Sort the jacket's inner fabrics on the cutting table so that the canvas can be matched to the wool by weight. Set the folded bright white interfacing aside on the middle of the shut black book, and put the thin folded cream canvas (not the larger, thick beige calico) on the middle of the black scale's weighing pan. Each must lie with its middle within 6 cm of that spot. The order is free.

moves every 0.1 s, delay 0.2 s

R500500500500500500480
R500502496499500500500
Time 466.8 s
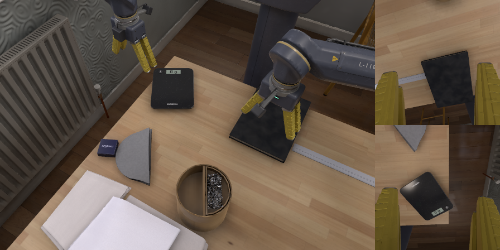C556 R459667430500600500422500563110e426620508 L558665366500600500422500562110e643611354

R499504490497500500500
R498509478495499501500
R497515466491499502500
R497520456489499502500
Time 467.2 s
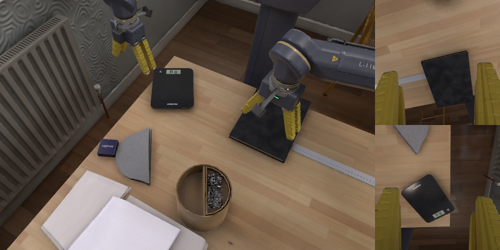C556 R459669427500600497422502563103e426621508 L558665366500600500422500562110e643611354

R496521451487498503500
R496522448486498503500e516537480
R497523447485498503500
R496523447485498503500
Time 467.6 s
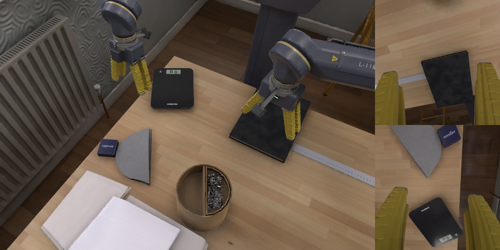C556 R457677408497598482420508560091e430631500 L558665366500600500422500562110e643611354

R496522447485498503500
R496522447485499503500
R496522447485499503500
R496523447485498503500
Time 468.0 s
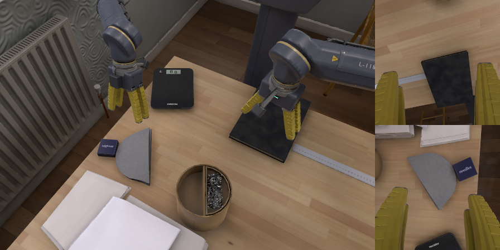C556 R456686386495593463418517555091e437645491 L558665366500600500422500562110e643611354

R496522447485498503500
R496522447485499503500
R496522448485499503500
R496521450486499504500
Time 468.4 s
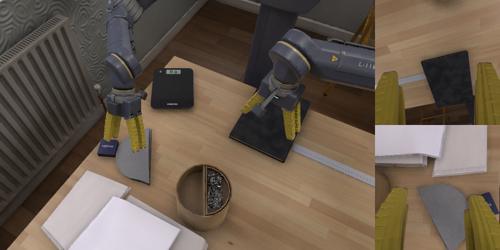C556 R454695364493584446416525549091e447656482 L558665366500600500422500562110e643611354

R496520453487499503500
R497515462489499503500
R498511475492499502500
R499505487495500501500
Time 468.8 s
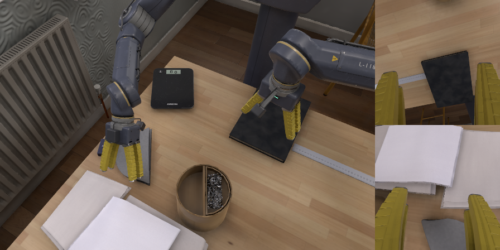C556 R452704344492573432415530542091e457662471 L558665366500600500422500562110e643611354

hold
hold
R499500499
R498502495
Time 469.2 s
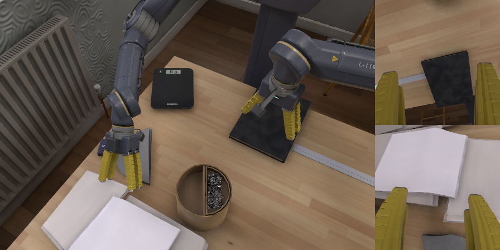C556 R452706339491569428414531540091e461664468 L558665366500600500422500562110e643611354

R496504489
R492509480
R489511473
R489513472500501500500
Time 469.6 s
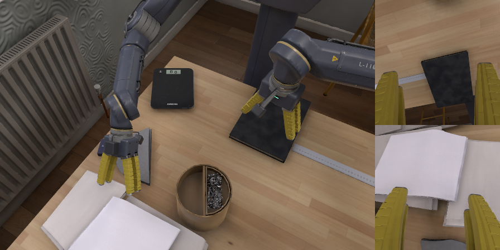C556 R450707336491568428414531540091e463663465 L558665367500600500422500562110e643611354

R490513475
R493514484500501501500
R495514491
R497514496
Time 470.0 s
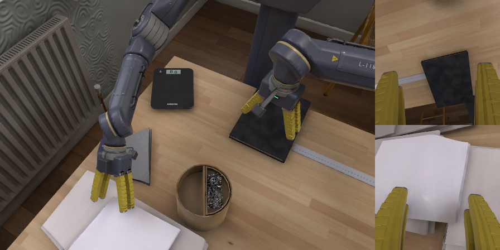C556 R446713325491568428414532541091e471657451 L558665366500600500422500562110e643611354

R498512497
R499508499
hold
hold
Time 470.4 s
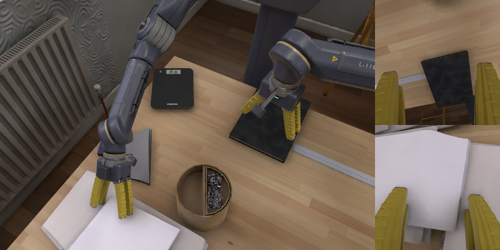C556 R445718323490568428414531541091e477655445 L558665366500600500422500562110e643611354

R500500500500500500482
hold
R500501500
hold
hold
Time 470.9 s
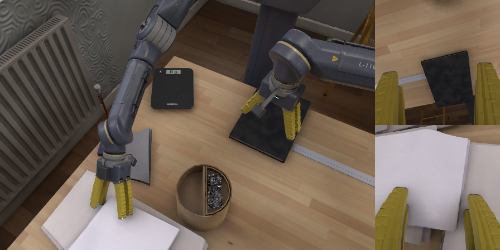C556 R445718323490568428414531541086e477655445 L558665366500600500422500562110e643611354

hold
R501500500500500500490
R504500498500500500490
R507500497500500500490
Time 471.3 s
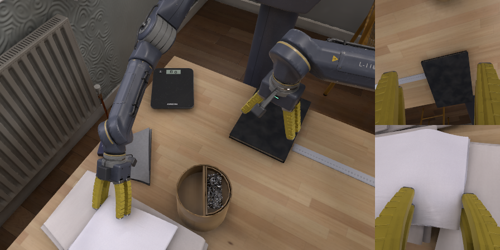C556 R445719323490568428414531541071e477655444 L558665366500600500422500562110e643611354

R509498496500500500490
R508495497500500500490
R507493497500500500490
R506492497500500500490
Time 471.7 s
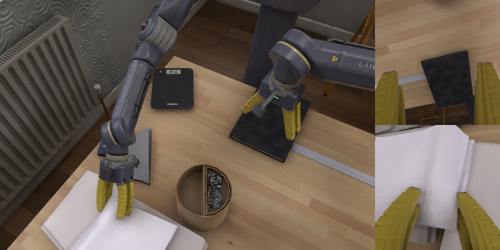C556 R448718322490568427414531541053e478655444 L558665367500600500422500562110e643611354

R506492496500500500490
R506492496500500500490
R505493496500500500490
R503495497500500500490
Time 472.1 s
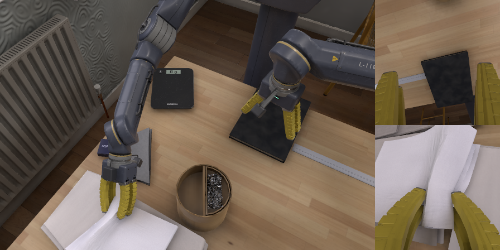C556 R450714320490568428414531541036e477655445 L558665366500600500422500562110e643611354

R501497498500500500490
R500499500500500500490
R500499500500500500490
R500500500500500500490
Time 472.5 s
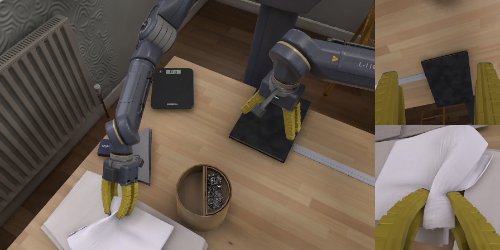C556 R451713319490568428414531541022e478654444 L558665366500600500422500562110e643611354

R500500500500500500490
R500500500500500500490
R500500500500500500490
R500500500500500500490
